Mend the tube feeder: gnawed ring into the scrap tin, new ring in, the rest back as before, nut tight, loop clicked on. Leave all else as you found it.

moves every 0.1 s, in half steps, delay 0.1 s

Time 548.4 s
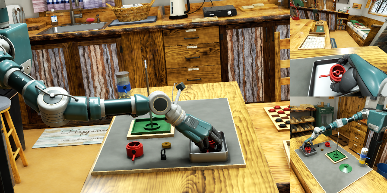C518 R538652595525588540582502443059t515510624i524583625m506583625r490540560l478540554e422603583

R487462486m500502500r500500504l500500503
R480440476r500500502l500500502
R474428472t500497500i500503500m500503500
R469434475t500496500i500504500m500504500r500500501
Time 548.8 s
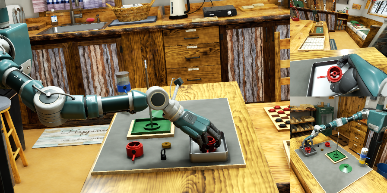C518 R536644591526588539582502443063t515508624i524586625m506586625r490540565l478540558e419600577

R461452485t500497500l501500501
R437472495500498500500
R410486502501496498500l500499501
R393496506502494499500
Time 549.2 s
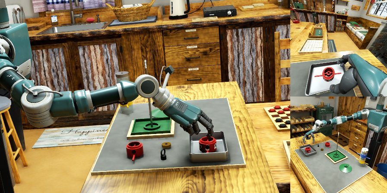C518 R526635588526588540582501443069t515505625i524589625m506589625r490540566l479540559e408599566

R385502510502494499500
R384506514502494501500
R386508516502494501500l501500500
R385512518502494499500
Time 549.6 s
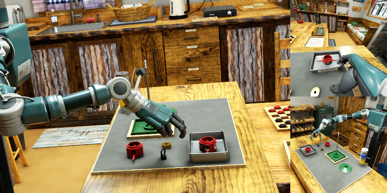C518 R504636589525588541584501446070t515504624i524589625m506589625r490540566l478539560e389597555

R387516519502494499500
R393520521
R407524522502496501500
R438530522502496501500
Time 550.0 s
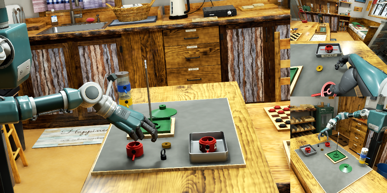C518 R482639593525587543586501448070t515504624i524589625m506589625r490540566l479539560e372590548

R468528518
R489518511
hold
hold
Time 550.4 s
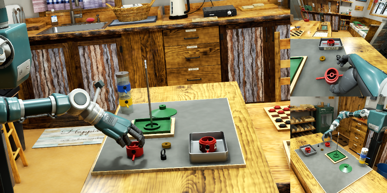C518 R476644595524586544586501450070t515504624i524589625m506589625r490540566l479539560e369589548

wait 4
R499500502
hold
R499500502
hold
hold
R502508509
